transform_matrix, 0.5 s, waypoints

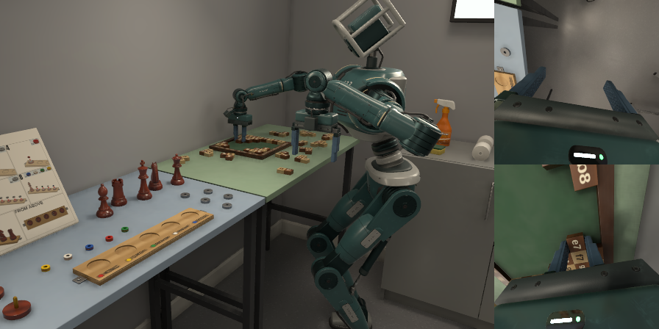R 529 -402 830, 0 0 -100, 87 -49 0, 32. L 266 439 1013, 0 1 -100, -86 50 0, 110. Base. Camera 406 1660 1373, 4 -95 -31, -100 -5 2
right matrix: 0.489 0.873 -0.005 0.529 0.873 -0.489 0.000 -0.402 -0.003 -0.004 -1.000 0.830; gripper: 0.032
left matrix: -0.503 -0.864 -0.001 0.266 -0.864 0.503 0.007 0.439 -0.006 0.004 -1.000 1.013; gripper: 0.110
base: 0.000 0.000 0.000

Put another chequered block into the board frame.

right matrix: 0.496 0.868 0.003 0.527 0.868 -0.496 0.003 -0.403 0.005 0.001 -1.000 0.845; gripper: 0.034
